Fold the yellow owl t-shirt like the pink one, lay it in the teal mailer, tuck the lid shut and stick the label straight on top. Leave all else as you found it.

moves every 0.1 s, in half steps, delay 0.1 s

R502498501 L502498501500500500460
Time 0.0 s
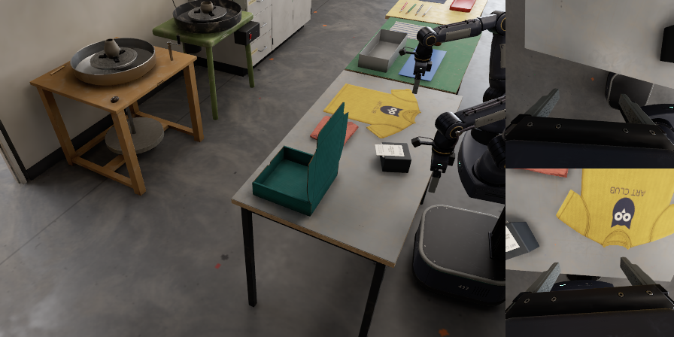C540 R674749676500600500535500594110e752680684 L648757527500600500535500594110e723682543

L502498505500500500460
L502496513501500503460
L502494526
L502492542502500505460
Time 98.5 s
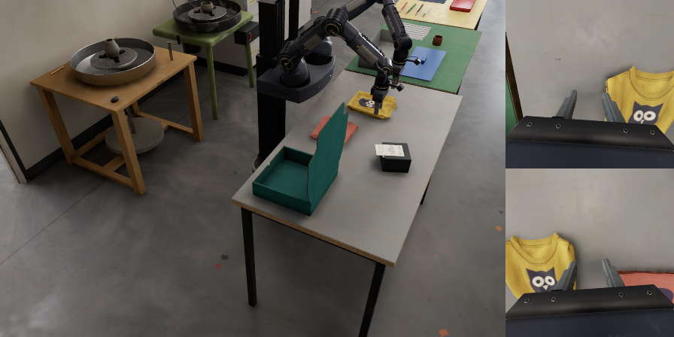C540 R640788688502600502450503413046e580678696 L677791751498600497450497413046e657688815

hold
hold
R498502499 L497500501
R498504499 L499502502
R496510498 L499508502
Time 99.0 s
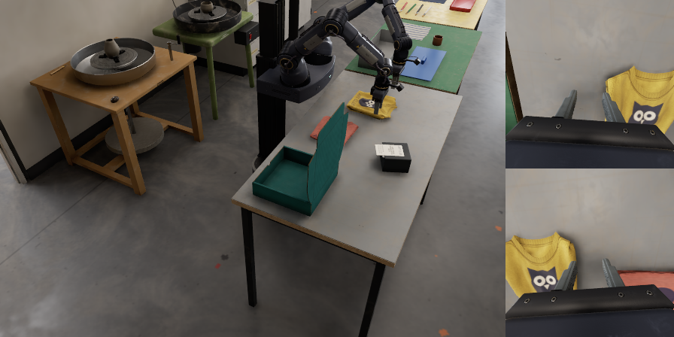C540 R640788688502600503450504413046e580679696 L677791751498600497450497413046e657688815

R496516498 L498512504
R496522500 L498516504
R496524500 L498520504e512518499
R496528500 L498522504
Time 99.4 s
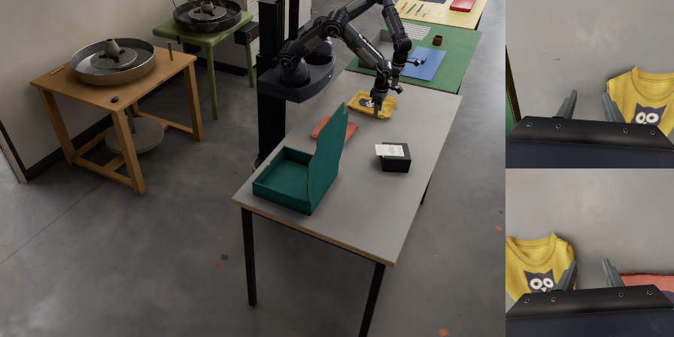C540 R640791688502600503450504413046e581680695 L677793751498600497450497413046e658689814

R496530500 L498524504
R496530500 L499524502
R497528501 L496524503
R499526502 L497522501
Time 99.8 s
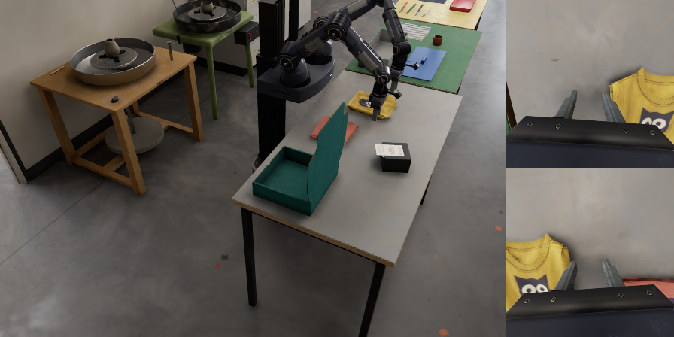C540 R639798687502600503450504413046e583683694 L677798751498600497450497413046e660692813

R499522502 L496522500
R500522504 L495520497
R501520507 L494518494
R502510508 L495512493
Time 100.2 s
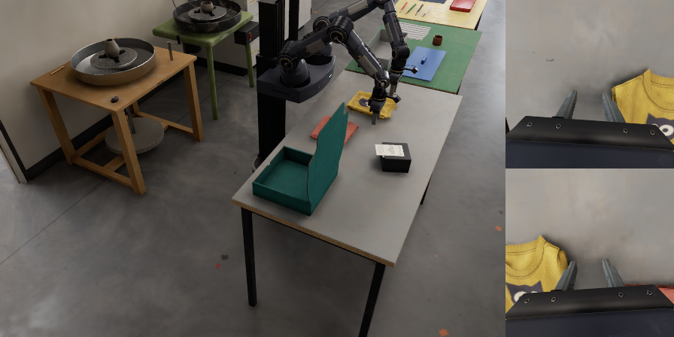C540 R639803688502600503450504413046e586686693 L676803751498600497450497413046e661695812

R504504509 L493506492
R504500509 L491500491
R504500509 L492498489
R504498509 L492498489
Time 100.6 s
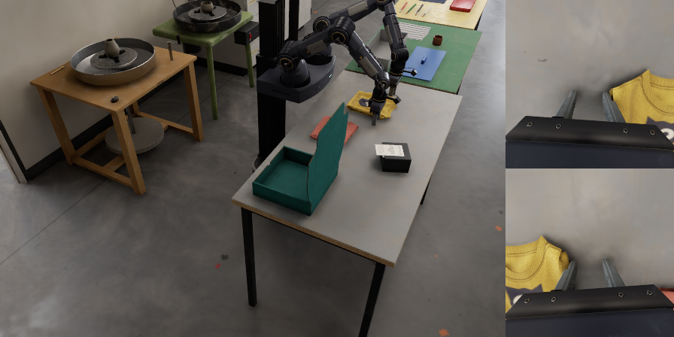C540 R640805689502600503450504413046e588687694 L675805750498600497450497413046e661696809

R506498510 L492498489
R505498512 L490498488
R505498512 L489498487
R505498512 L490500488
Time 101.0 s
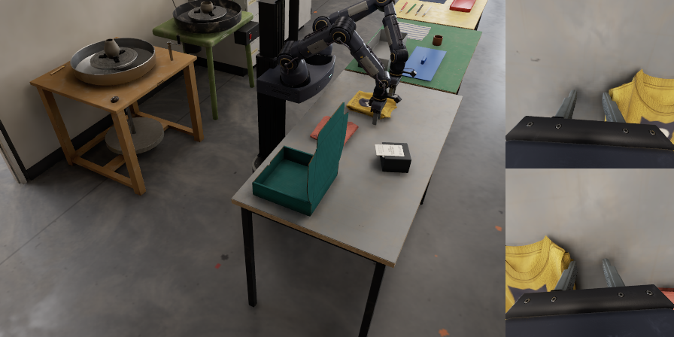C540 R642805691502600503450504413046e589687695 L674805747498600497450497413046e661696807

R505498512 L490500488
R504500509 L491500491
R502500505 L493498492
R500498504 L496498495
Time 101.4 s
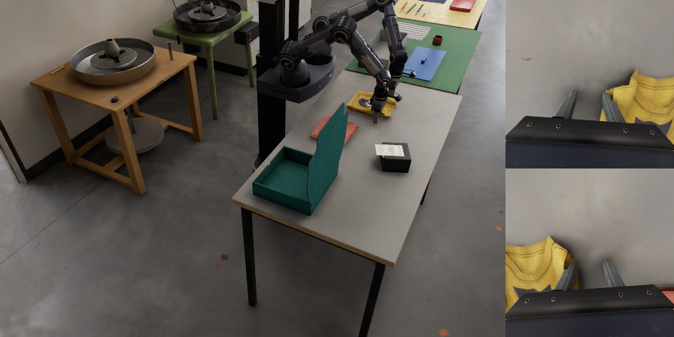C540 R643805694502600503450504413046e590687696 L672805744498600497450497413046e660697805

R500498504 L496498498
hold
hold
hold
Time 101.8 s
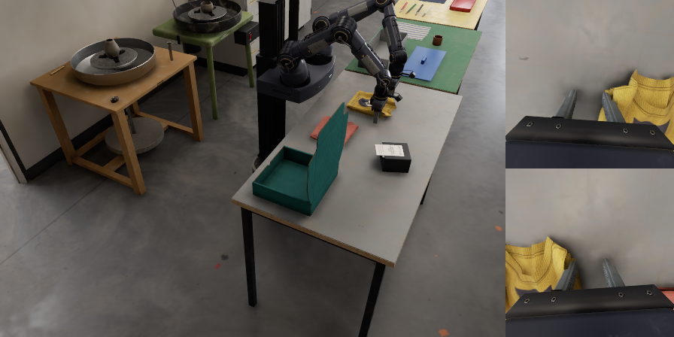C540 R643805694502600503450504413046e590687697 L672805743498600497450497413046e660697804

R496498498500500500504 L501498503500500500504
R496498495 L503498506
R492498489 L505498512
R490496485 L508496515499500502500
R486492484503500499500 L510492519
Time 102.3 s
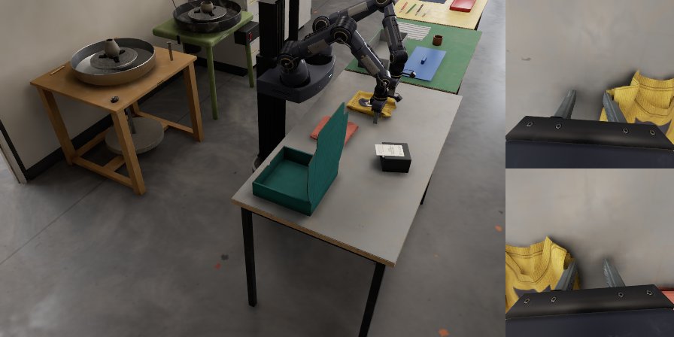C540 R643805693502600503450504413047e590687696 L672805744498600497450497413049e660696805

R487488486 L509490521497500501500
R489482492504500497500 L504484518496500500500
R490474502505500496500 L501478512495500502500
R490466506505500496500 L496470507495500504500
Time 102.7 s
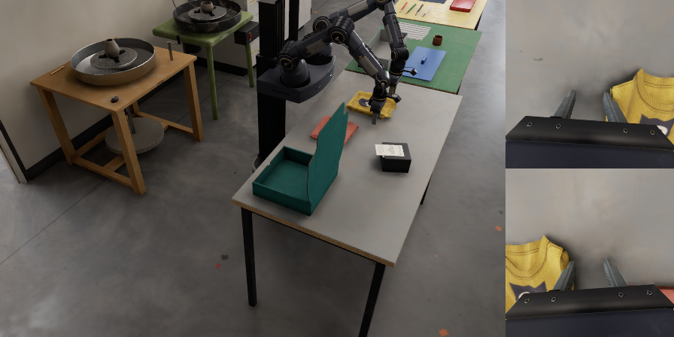C540 R640803690503600505450506413050e586686694 L674803748497600495450494413050e661695810

R489462508505500498500 L492464507495500504500
R487464507505500498500 L487462507496500503500e495484527
R486466509505500498500 L485462508495500502500
R487474511504500497500 L483472507494500503500
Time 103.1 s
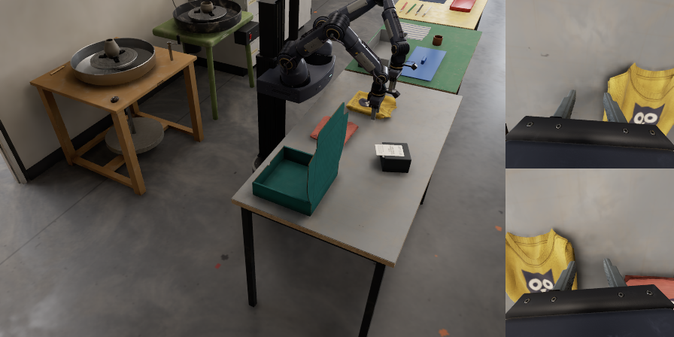C540 R638796691505599509450510414050e580682693 L673796749495600492450490414050e660691815

R491478513505500496500 L483476502
R492482519506500497500 L479482498496500503500
R492484523505500498500 L474482493495500504500
R493486530505500498500 L471484491494500503500
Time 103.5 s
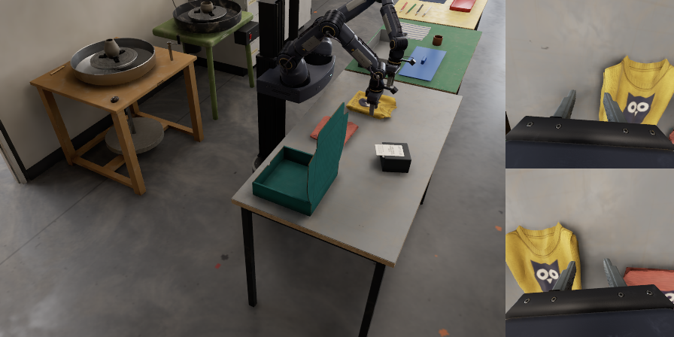C540 R637792693507599512451514414050e576678693 L670792750494599489451487414050e658688819

R496486537505500496500 L470486488495500502500
R498488538505500496500 L467490485496500503500
R499492536504500497500 L468492483495500504500
R499494531503500499500 L472494485
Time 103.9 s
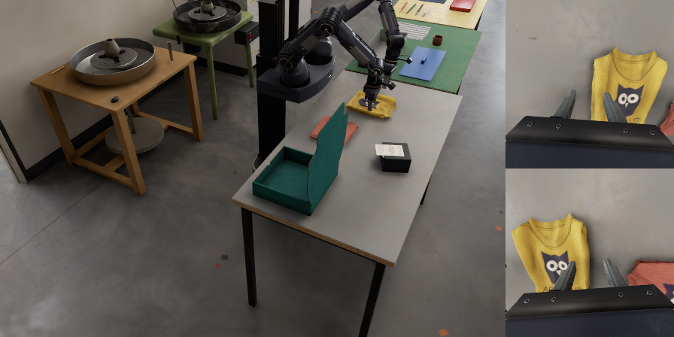C540 R636789701510598516451518415050e574676694 L663789747491598485451482415050e656686819

R499496527503500499500 L476496489497500501500
R499498518 L481498492
R499498511 L491498495
R499498506
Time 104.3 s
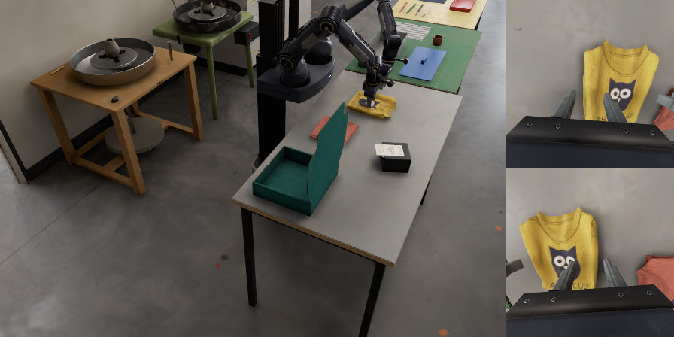C540 R636788706510598518451520415050e574675695 L658788744490598483451480415050e656685818

hold
L497498501
hold
R499500502501500498497 L497500501499500502497
R499502502
